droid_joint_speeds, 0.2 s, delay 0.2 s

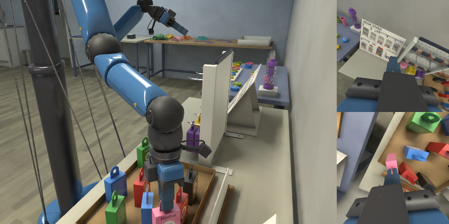R joints 63 27 54 -1 -79 104, 313 -670 878, 0 -3 -100, -23 97 -3, 2. L joints -17 -9 141 0 -75 5, 490 88 1198, 80 -25 -54, -25 -97 7, 0. Torso joints 832. Base. Camera 258 -1136 1301, 12 92 -38, 99 -13 0

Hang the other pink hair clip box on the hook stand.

[-0.19, -0.41, 0.81, 0.07, 0.13, -0.65, 1.00, 0.00, 0.00, 0.00, 0.00, 0.00, 0.00, 1.00, 0.000, 0.000, 0.000, 0.00]
